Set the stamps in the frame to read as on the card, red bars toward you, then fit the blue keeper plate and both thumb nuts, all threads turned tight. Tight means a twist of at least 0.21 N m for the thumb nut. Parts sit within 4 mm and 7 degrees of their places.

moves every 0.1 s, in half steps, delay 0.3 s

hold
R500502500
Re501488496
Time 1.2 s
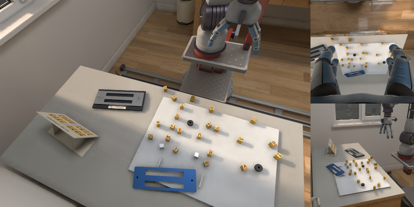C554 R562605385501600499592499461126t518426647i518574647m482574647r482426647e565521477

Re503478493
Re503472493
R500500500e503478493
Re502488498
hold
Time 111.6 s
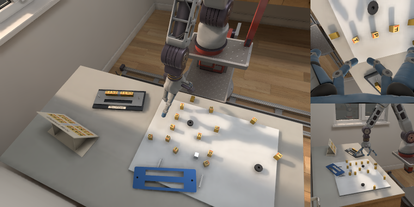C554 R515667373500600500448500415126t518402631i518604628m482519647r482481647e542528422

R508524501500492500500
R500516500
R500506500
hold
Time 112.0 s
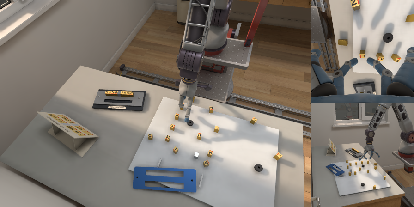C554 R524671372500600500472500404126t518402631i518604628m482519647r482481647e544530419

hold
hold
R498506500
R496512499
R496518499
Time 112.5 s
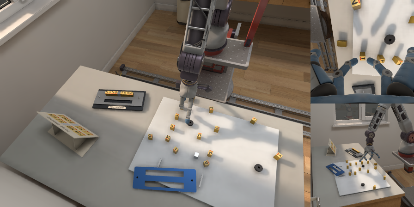C554 R524673372500600500472500404126t518402631i518604628m482519647r482481647e544530418

R498522500
R498520502
R500514500
R500508500
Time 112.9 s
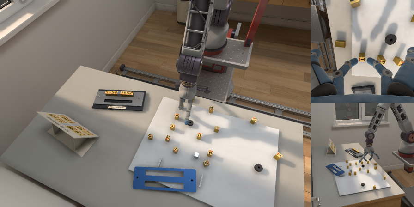C554 R524676371500600500472500404126t518402631i518604628m482519647r482481647e543532416

hold
hold
hold
Rm500491500r500508501
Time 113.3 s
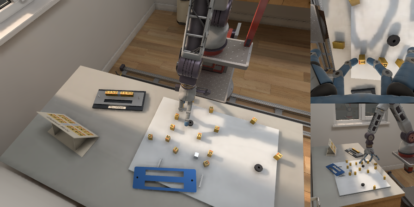C554 R524679372500600500472500404126t518402631i518604628m482519647r482481647e541533413

hold
Rm500490499r500509500
Rm500489498r500511498
R500500500m500488497r500512497
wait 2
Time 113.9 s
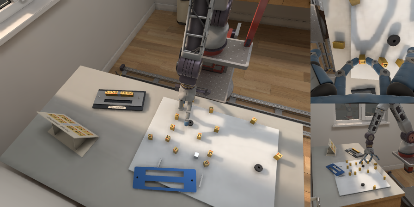C554 R524678372500600500472500404126t518402631i518604628m482514649r482485649e542533413

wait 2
R500488500
R498472498
R491448491500508500500
R477438481500518500500
R450454463500540500500
R428480450500560500500
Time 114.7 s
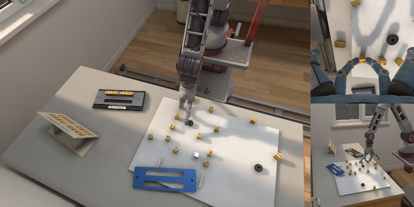C554 R523674371500600500472500404126t518402631i518604628m482514649r482485649e543531417

R417496460500574500500
R418498482500582500500
R423502501500586502500
R427500513500586502500
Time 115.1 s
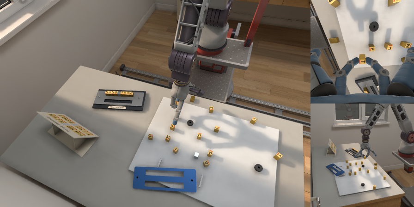C554 R512666363500600500442500418126t518402631i518604628m482514649r482485649e538532417

R428500519498586502500
R427500523500586502500
R427500523500586502500
R427500525500586500500
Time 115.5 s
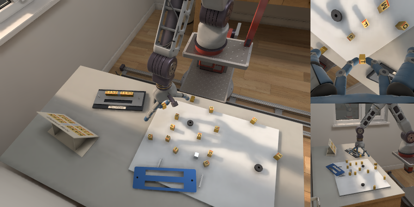C554 R498667363501600500408501460126t518402631i518604628m482514649r482485649e532534417

R427500527500586502500
R428500531500586502500
R430500533500586502500
R430500533500586500500
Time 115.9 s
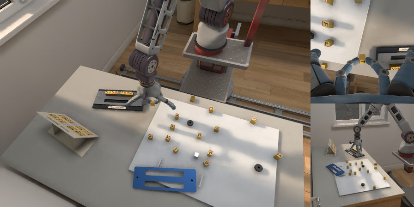C554 R481666369501600499404501529126t518402631i518604628m482514649r482485649e522537420

R432500534500586502500
R433500536500586502500
R437500536500584502500
R440502533500580502500
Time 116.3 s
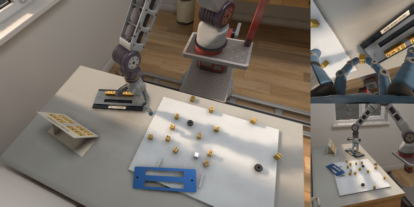C554 R466667375501600499440501580126t518402631i518604628m482514649r482485649e515539423

R454514529500566500500
R467526521500548500500
R483530511502526500500
R494524503
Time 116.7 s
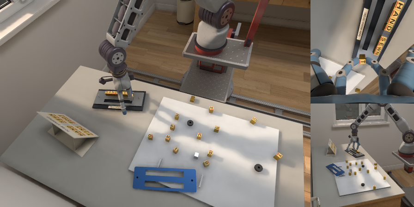C554 R454667382499600499489501599126t518402631i518604628m482514649r482485649e510541425

R500514500500500502500
hold
hold
R500500500
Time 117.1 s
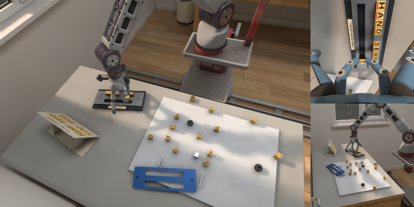C554 R449673385500600500512500599126t518402631i518604628m482514649r482485649e505545425

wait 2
R500502500500502500500
R502506502498504500500
R504510501496504501500
R504508499
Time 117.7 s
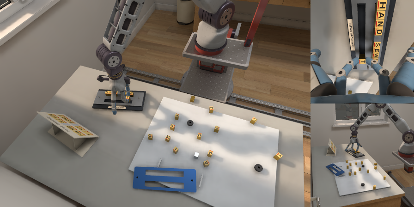C554 R449673385499600499511501599126t518402631i518604628m482514649r482485649e505545425

R502508500
R500508500
R500510500
R502510500
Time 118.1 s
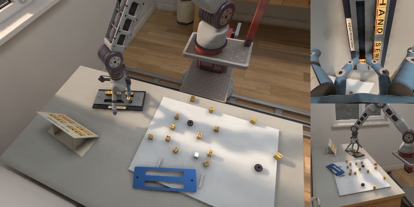C554 R450674385499600498513503599126t518402631i518604628m482514649r482485649e505545425

R504508499
R506504499
R506502499
hold
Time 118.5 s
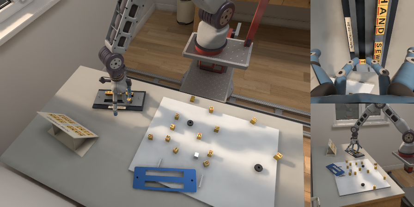C554 R450677385499600498513503599126t518402631i518604628m482514649r482485649e504546424

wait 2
Rm500506500r500497500
Rm500509500r500495500
Rm500509500r500494500
Rm500509500r500497500
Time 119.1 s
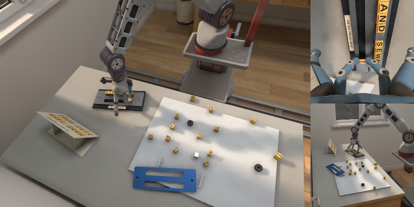C554 R451677385499600498513503599126t518402631i518604628m482514649r482485649e504546424

Rm500507501r500501500
Rm500505502r500503500
Rm500499502
Rm500494501
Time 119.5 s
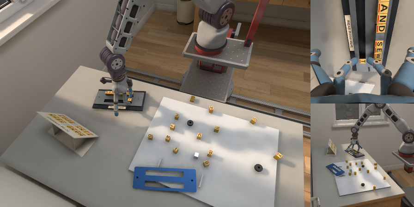C554 R451677385499600498513503599126t518402631i518604628m482520648r482480649e504546424

Rm500493501r500501500
Rm500492500
Rm500499500
Rm500502498
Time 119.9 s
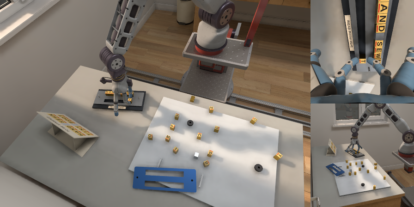C554 R451677385499600498513502599126t518402631i518604628m482517650r482483649e504546424

Rm500507499r500501499
Rm500507498
Rm500503499
Rm500501500
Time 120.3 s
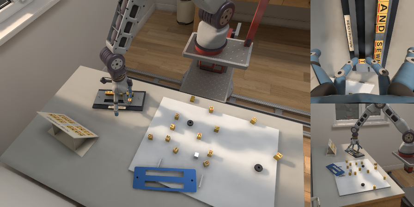C554 R451677385499600498513503599126t518402631i518604628m482516649r482482649e504546424

Rm500500502
Rm500497502
R500500500m500496501
Rm500497501
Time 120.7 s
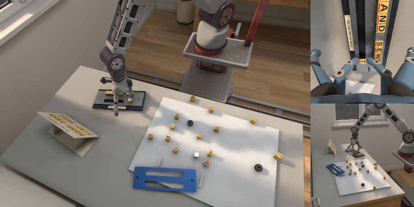C554 R451677385499600498513503599126t518402631i518604628m482519648r482483649e504546424

R500490500m500499500
R500478500m500502499r500500501
R504460489500492500500
R512448472500478500500m500503499r500499500
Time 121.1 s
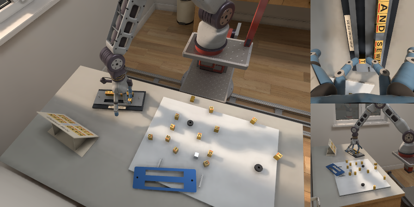C554 R451677385499600498513503599126t518402631i518604628m482516650r482483649e504546424

R524456446500460500500m500502498r500499498
R537480422502442500500r500498498
R545498410502430498500
R546500406502426498500m500501499r500498499
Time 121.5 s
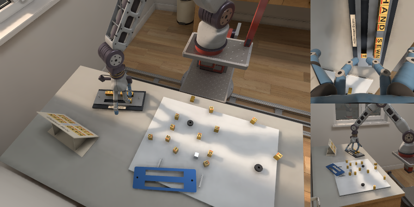C554 R452669382499600497506503600126t518402631i518604628m482517649r482483649e508543425

R547500408500428500500m500501500
R549502408500428500500
R551500409500428500500
R553502409500428500500
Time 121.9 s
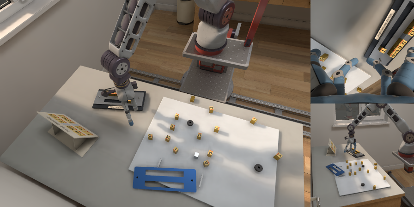C554 R462667362500600499454501589126t518402631i518604628m482519647r482481647e514545414

R554500413500430500500
R550502418500432500500
R542510433500444500500
R531524451500460500500
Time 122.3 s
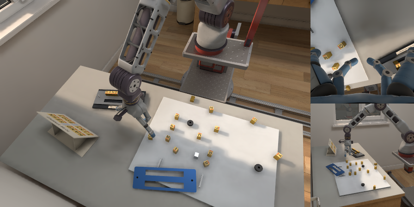C554 R474667343500600500416500554126t518402631i518604628m482519647r482480647e519550404

R516530473500478498500
R507528491
R500516498
R500508500500500500500
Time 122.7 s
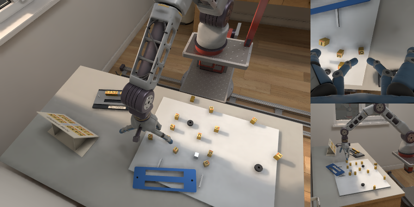C554 R482670331500600500402500520126t518402631i518604628m482519647r482480647e522555397

hold
hold
hold
R496504501
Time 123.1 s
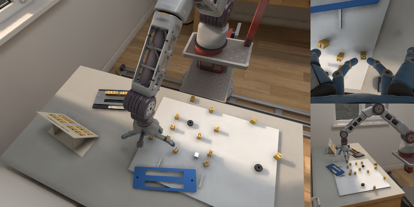C554 R482673330500600500402500519126t518402631i518604628m482519647r482480647e521556396

R494512501
R496518501500498500500
R498520500
R498518500
R500514500
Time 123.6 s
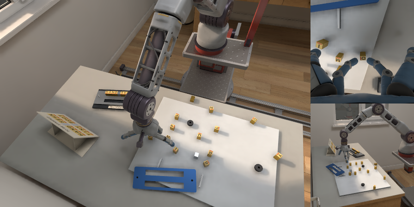C554 R482674330500600500402500519126t518402631i518604628m482519647r482480647e521557396

hold
R500502500
hold
hold
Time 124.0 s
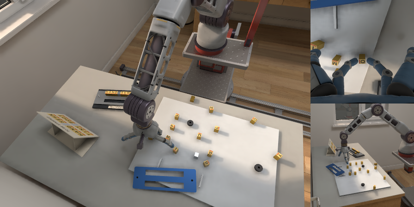C554 R481678330500600500402500518126t518402631i518604628m482519647r482480647e520559394

Rm500491500r500508500
hold
Rm500491500r500509500
Rm500490499r500509500
Rm500489498
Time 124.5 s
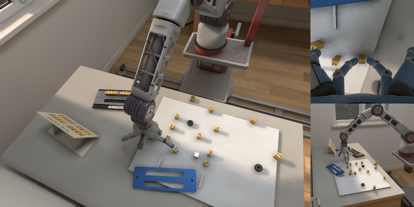C554 R481678330500600500402500518126t518402631i518604628m482516647r482483647e520559394

Rm500488497r500511498
hold
hold
hold
R500490500
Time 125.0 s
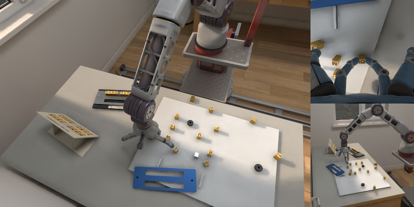C554 R481678330500600500402500518126t518402631i518604628m482514649r482485649e520559394

R498474502500502500500
R492450511498510500500
R480438527500522500500
R461454552500544500500
R447482575500562500500
R440496588500570500500
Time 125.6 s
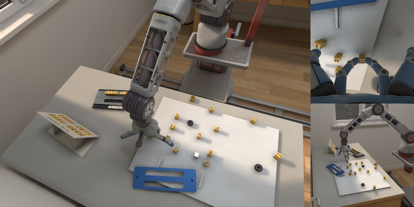C554 R481673331500600500402500520126t518402631i518604628m482514649r482484650e521556397

R441498590500572500500
R441500592500572500500
R441500592500572502500
R441500592502572502500
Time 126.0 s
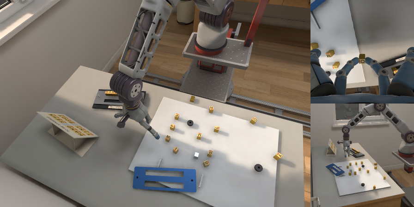C554 R469667347501600499421501562126t518402631i518604628m482514649r482484650e515548409

R443498594500572502500
R447500593500570500500
R451502588500566500500
R460514569502554500500
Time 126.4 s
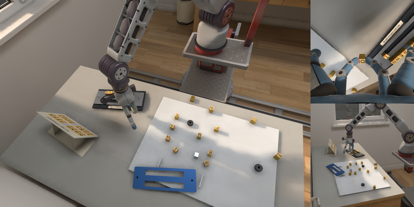C554 R458667364500600499457501590126t518402631i518604628m482514649r482484650e511546416

R473524551502538502500
R488530526502520502500
R496524511
R500516498500500500500
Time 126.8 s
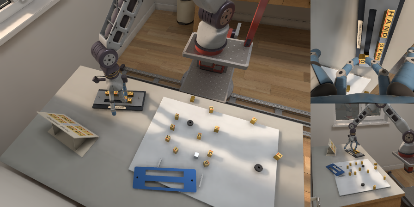C554 R446669383500600499507501600126t518402631i518604628m482514649r482484650e504545425

hold
hold
R500498500
hold
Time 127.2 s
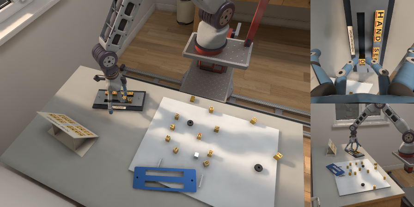C554 R445673385499600499512501599126t518402631i518604628m482514649r482484650e503547425

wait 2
R500502500498500498500
R500504502491500497500
R501504504491500497500
R502504502
R502508500
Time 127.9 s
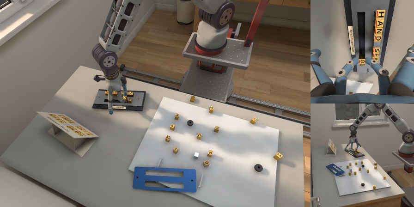C554 R445673385500600499512501599126t518402631i518604628m482514649r482484650e503547425

R502510500
R502510500
R502510500
R504508499
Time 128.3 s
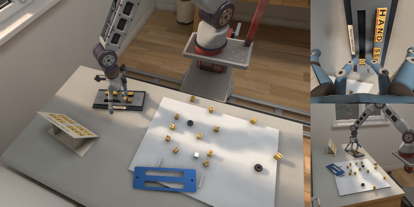C554 R446674385501600495512505599126t518402631i518604628m482514649r482484650e502547426

R506504499
hold
R502500500
hold
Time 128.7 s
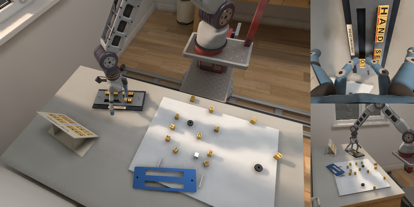C554 R446676385501600495512505599126t518402631i518604628m482514649r482484650e502548425

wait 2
Rm500506500r500493498
Rm500509500
Rm500510500r500493498
Rm500505500r500495498
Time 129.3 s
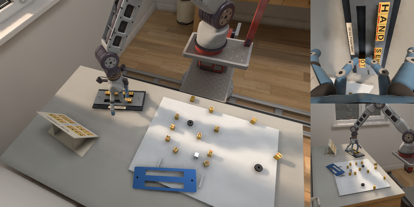C554 R447677385501600495512505599126t518402631i518604628m482514649r482484650e502547425

Rm500502500r500501498
Rm500499500
Rm500497500r500503500
Rm500495501
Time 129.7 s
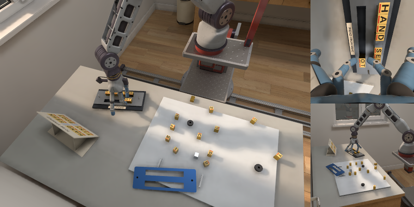C554 R447676385501600495512505599126t518402631i518604628m482520649r482478647e502547425

hold
Rm500500499
Rm500503498
Rm500504498
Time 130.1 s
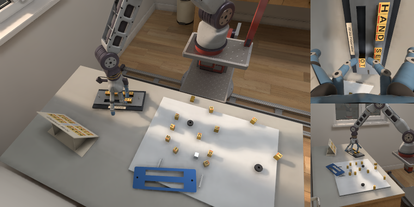C554 R447676385501600495512505599126t518402631i518604628m482518649r482480646e502547425

R500498500
R500486500m500502499
R504470499500498500500
R521456491500482500500
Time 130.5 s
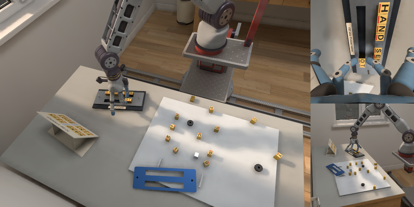C554 R447676385501600495512505599126t518402631i518604628m482518648r482480647e502547425

R546454483500464500500
R573468473500444500500
R590488466500430500500
R600500463500424500500
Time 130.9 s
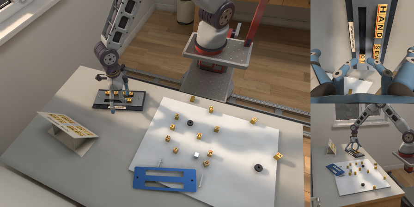C554 R449671385501600495507505600126t518402631i518604628m482520647r482480647e505544427

R602500464500422500500
R604500464502422498500
R606498466502422498500
R606500468500422500500
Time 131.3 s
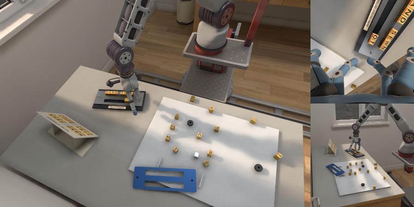C554 R466667378502600496461504592126t518402631i518604628m482520647r482480647e515538425

R606500468500422500500
R609500469500424500500
R609498471500424498500
R609500473500424498500
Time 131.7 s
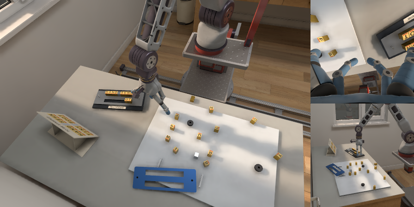C554 R489667371503600499418503557126t518402631i518604628m482520647r482480647e526534421

R609500473500422500500
R610500475500422500500
R608500478500424498500
R608500480500424498500
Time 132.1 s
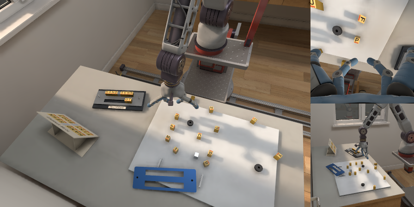C554 R514667365502600501400502497126t518402631i518604628m482520647r482480647e541531417

R608498482498422498500
R606500482498422498500
R605500484500424498500
R603502484500424498500
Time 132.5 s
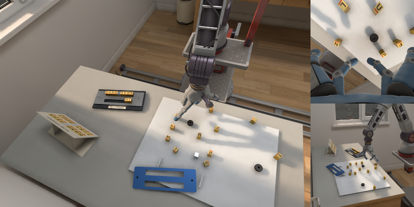C554 R535667361501600502414502450126t518402631i518604628m482520647r482480647e550530416

R603500486500424498500
R601500487500422498500
R599500487500422498500
R597500485498424498500
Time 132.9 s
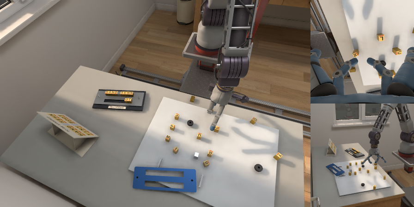C554 R557667358500600502454501411126t518402631i518604628m482520647r482480647e561530414

R595500486498424498500
R593500486500424498500
R587502487500428498500
R571514489500440498500
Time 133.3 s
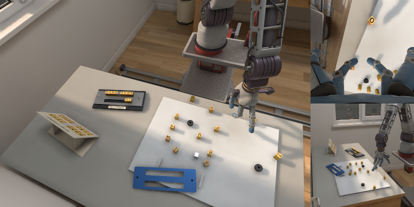C554 R581667355499600500516501401126t518402631i518604628m482520647r482480647e574531413

R551526492500456498500
R528530496500476498500
R510524499
R500514500
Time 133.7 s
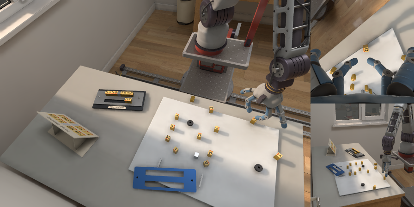C554 R596668353499600500557500418126t518402631i518604628m482520647r482480647e580533411

R498506500
hold
hold
hold
